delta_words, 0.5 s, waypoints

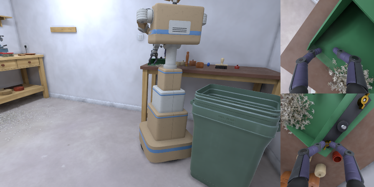R 322 163 1927, 0 100 0, -20 0 98, 8, tips 0 -13 146, 0 12 146. L 152 236 1862, -12 95 29, 92 0 38, 30, tips 0 24 146, 0 -23 147. Base. Camera 1116, 1 32 95, 100 -2 0

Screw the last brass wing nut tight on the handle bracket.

R up 4 away 1 ccw 1 close 1t500498500i500501500 L left 1 down 7 near 1 tipaway 0 close 15t500497500i500503500 B500500500
